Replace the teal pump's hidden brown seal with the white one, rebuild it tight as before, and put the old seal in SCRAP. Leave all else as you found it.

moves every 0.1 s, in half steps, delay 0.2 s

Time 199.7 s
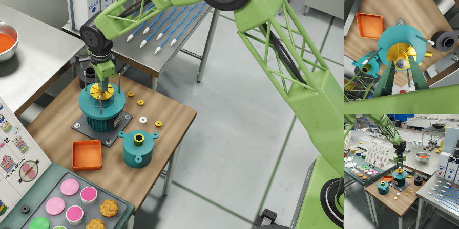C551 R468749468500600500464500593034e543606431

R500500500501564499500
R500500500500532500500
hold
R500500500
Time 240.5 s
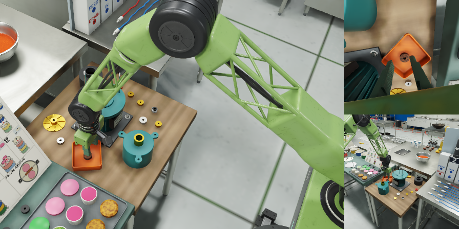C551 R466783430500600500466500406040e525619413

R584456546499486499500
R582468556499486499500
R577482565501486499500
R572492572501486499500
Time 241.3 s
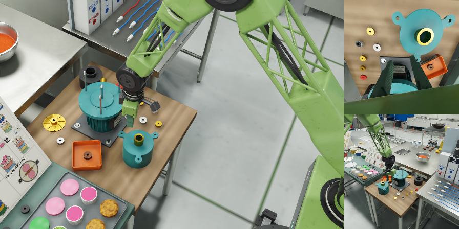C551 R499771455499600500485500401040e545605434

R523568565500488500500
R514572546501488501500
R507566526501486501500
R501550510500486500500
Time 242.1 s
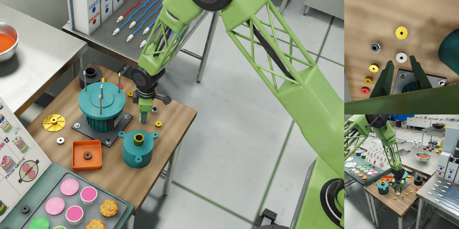C551 R506794473500600500505500400040e540622451

hold
hold
hold
R500516500
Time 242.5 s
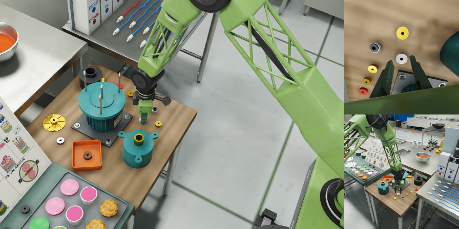C551 R506794473500600500506500400040e540623451

R500532500
R500532500
R500518500
hold
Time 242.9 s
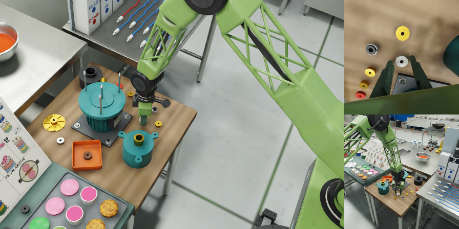C551 R506799473501600500506500400040e537627452

R500504500
R501500499499500501460
hold
hold
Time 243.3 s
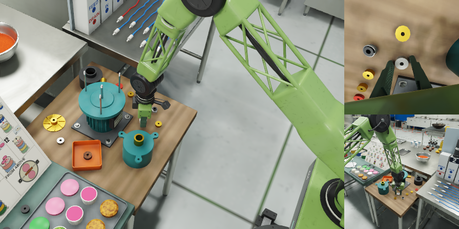C551 R506800473500600500506500400038e537627453

hold
hold
hold
hold
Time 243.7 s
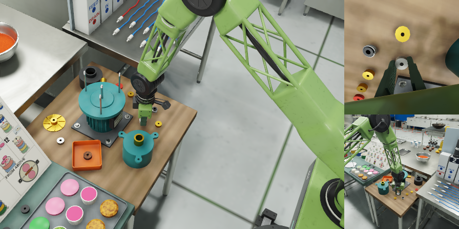C551 R506800473500600500506500400028e537627453

hold
R500488500500504500500
R500472500500508500500
R500444500500512500500
R497418500500514500500
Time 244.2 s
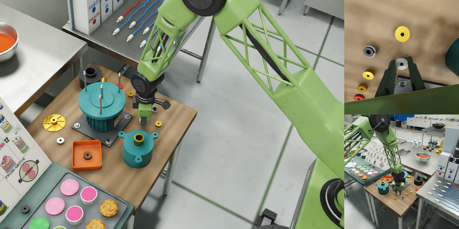C551 R506798473500600500504500400027e539625452

R494402500500514500500
R492396499500512500500
R489396499500512500500
R487396498500514500500
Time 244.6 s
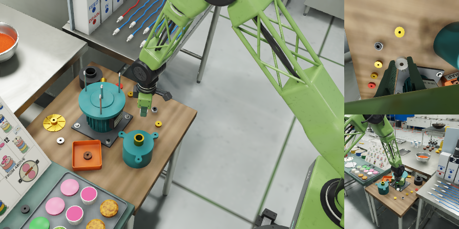C551 R505780473500600500494500400027e547610446

R480398496499514499500
R473400497499512499500
R463402495500512500500
R456408493500514500500
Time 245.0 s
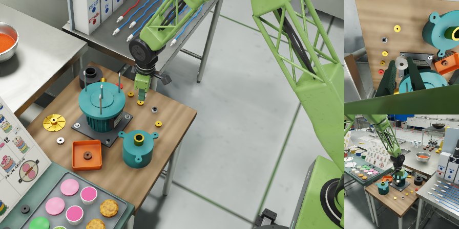C551 R502757473500600500484500401027e557596437

R441416491500514500500
R428430491500514500500
R417458488500512500500
R411488488500512500500
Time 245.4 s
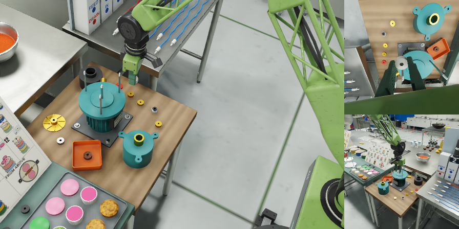C551 R490737471500600500473500404027e559590430

R417522491500514500500
R433542490500514500500
R456546493501514501500
R479540497501512501500
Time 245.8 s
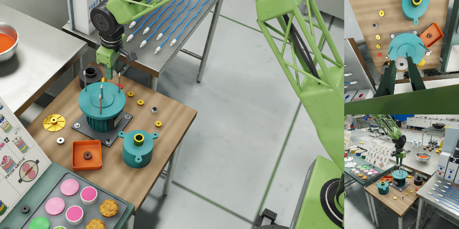C551 R473737469501600500464500407027e548599429

R494526500501508501500
R499520501500506500500
hold
R500502500
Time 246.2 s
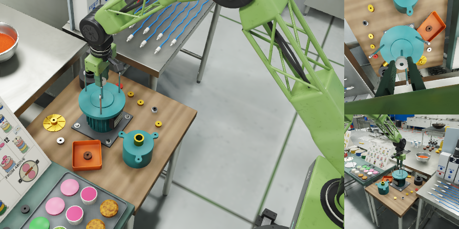C551 R468744468500600500456500410027e544603430

hold
hold
R500502500
R500506500
R500514500
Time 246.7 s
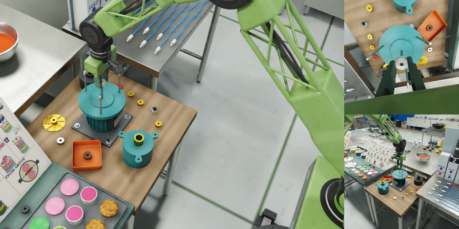C551 R468745468500600500456500410027e544604430

R500520500
R500524500
R501526499
R501526499
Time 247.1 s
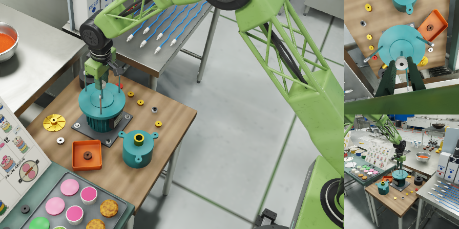C551 R468748468500600500456500410027e543605430

R500522500
hold
hold
hold
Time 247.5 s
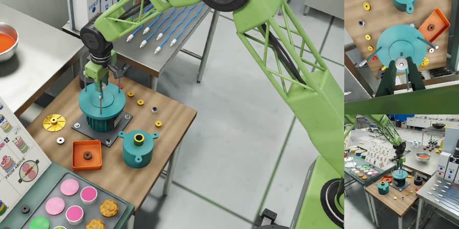C551 R468750468500600500456500410027e542606431

R500512500
R500516500
R500524500
R501532499
R501540499
R500546500
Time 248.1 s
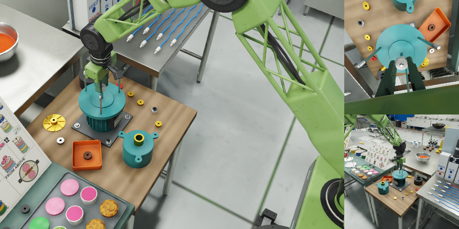C551 R468752468500600500456500410027e541608431

R500550500
R500550500
R500544500
R500536500
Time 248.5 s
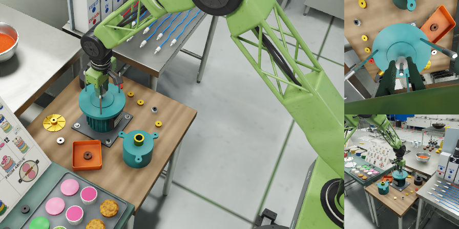C551 R468760468500600500456500410027e538612433

R500528500
R500520500
hold
hold
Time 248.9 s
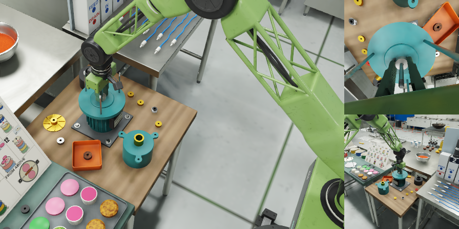C551 R468764468500600500456500410027e536614434

hold
R500514500
R501506499
R501500499
R501496499
R500494500
hold
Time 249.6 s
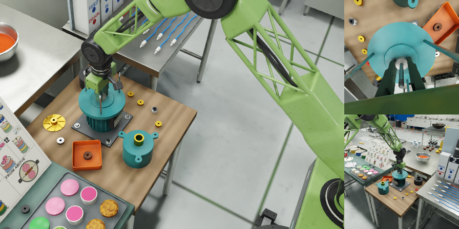C551 R468764468500600500456500410027e537614433

hold
R500496500
R500498500500500500510
R500500500
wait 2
R501496499
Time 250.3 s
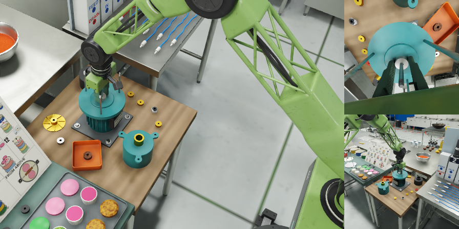C551 R468763468500600500456500410037e537614433

R501476499
R500450500
R500420500
R504402502
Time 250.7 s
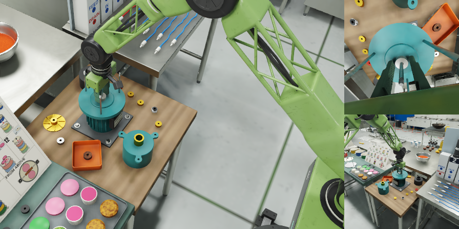C551 R468760468500600500456500410037e539610432

R517406507
R533424513
R559448525
R583470533
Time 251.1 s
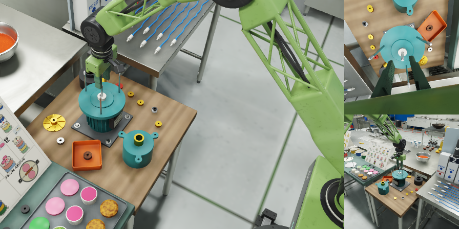C551 R470740469500600500456500410037e549599429

R597498540
R595524538
R591546537
R583562533
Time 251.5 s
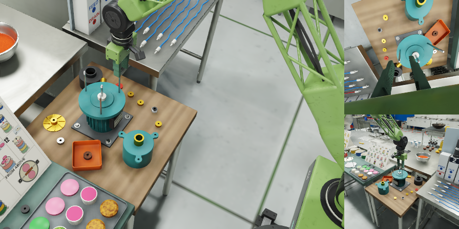C551 R489736476500600500456500410037e560591434

R573576528
R562586525
R551594521
R542600517
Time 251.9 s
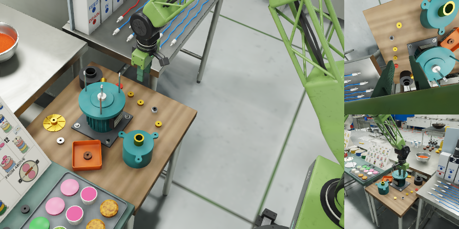C551 R506751483500600500456500410037e562595444

R532604512
R522606510
R515602505
R510590505
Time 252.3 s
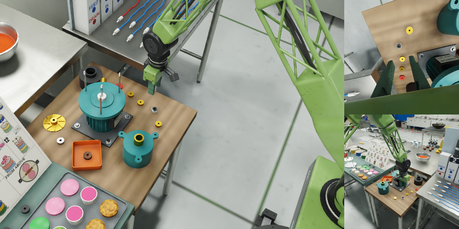C551 R515773487500600500456500410037e555609455

R504566502
R501546501
R500526500
R500514500
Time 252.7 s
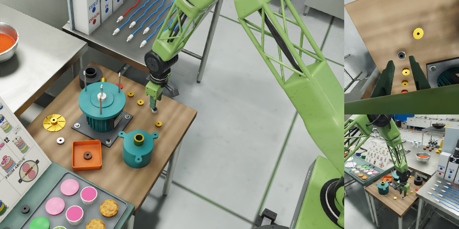C551 R517791487500600500456500410037e549620461

hold
R500500500
hold
hold
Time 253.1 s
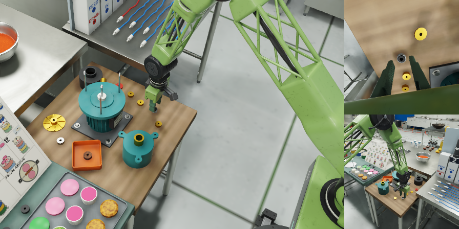C551 R517793487500600500456500410037e548622462

R500514500
R500526500
R500530500
R500522500
R500516500
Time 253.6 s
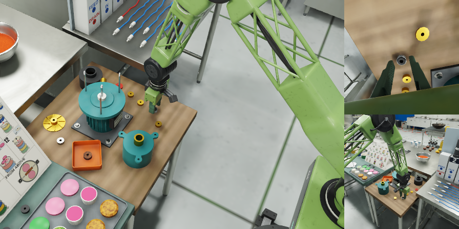C551 R517798487500600500456500410037e546625463

R500510500
hold
R500502500
R500502500500500500463
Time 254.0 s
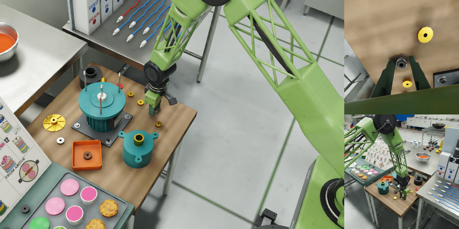C551 R517800487500600500456500410037e545627464

hold
hold
hold
hold
hold
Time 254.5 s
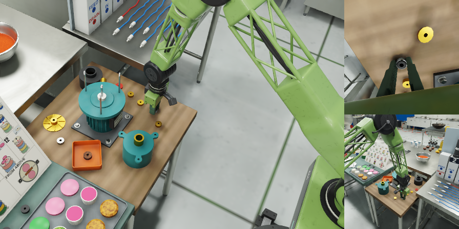C551 R517800487500600500456500410023e545628464

hold
hold
R500488500
R500472500
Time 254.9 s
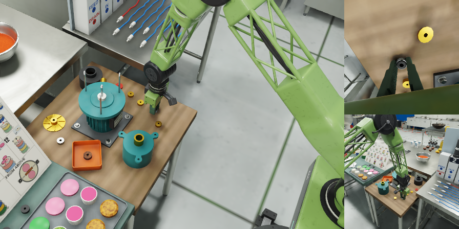C551 R517800487500600500456500410023e545628464

R500444500
R497420500
R496404498
R492400497
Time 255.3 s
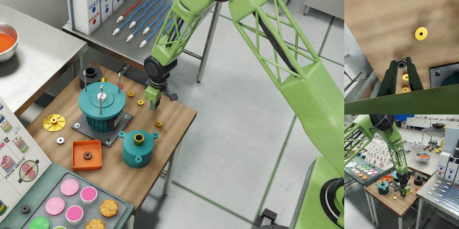C551 R516789487500600500456500410023e550618460

R488400495
R482400492
R475402490
R470404487
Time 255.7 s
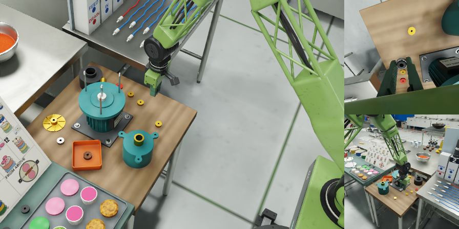C551 R514767486500600500456500410023e558603451

R463408485
R454412482
R442420477
R432432472
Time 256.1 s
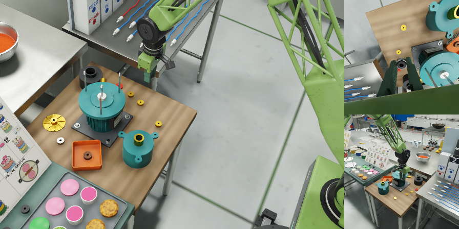C551 R505746483500600500456500410023e564592441

R422448470
R413464468499500501500
R407486465
R409508463
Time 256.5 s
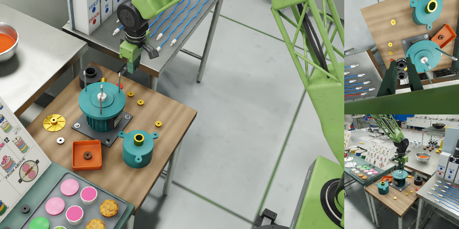C551 R489734476500600500456500410023e560591433

R417528467
R432542475
R457544485
R479538492
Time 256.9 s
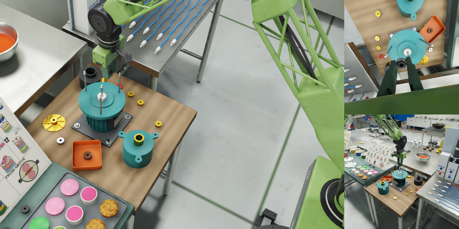C551 R471739469500600500456500410023e548599429

R493526495
R499518499
hold
hold
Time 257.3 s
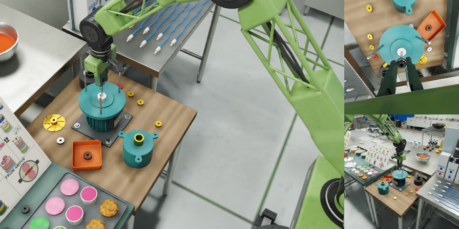C551 R468745468500600500456500410023e544604430

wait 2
R500502500
R500506500
R500512500
R500516500
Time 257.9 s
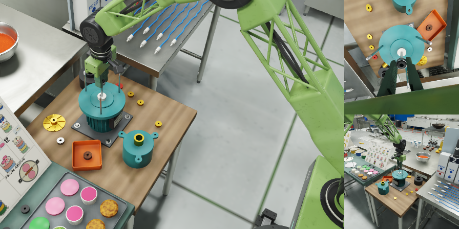C551 R468746468500600500456500410023e544604430

R500518500
R500518500
R500514500
R500508500
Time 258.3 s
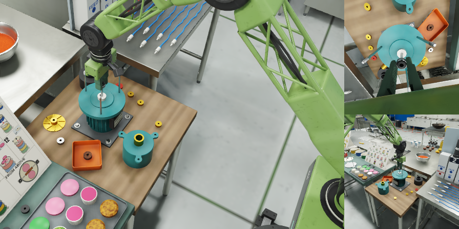C551 R468749468500600500456500410023e542606431

R500504500
hold
hold
hold
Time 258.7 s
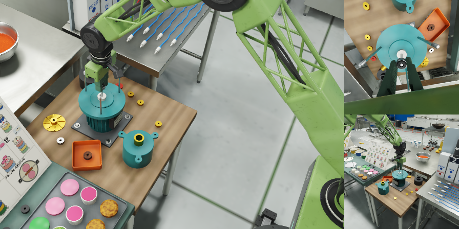C551 R468751468500600500456500410023e542607431

R500502500
R500506500
R500514500
R500522500
R500528500
R500532500
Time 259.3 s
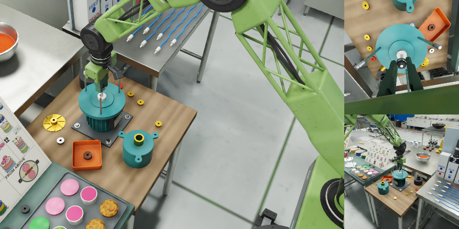C551 R468753468500600500456500410023e541608432

R500530500
R500526500
R500516500
R500508500
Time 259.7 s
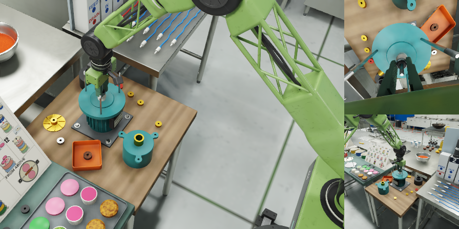C551 R468760468500600500456500410023e538612433

hold
hold
R500504500500500500510
R500504500500500500509
hold
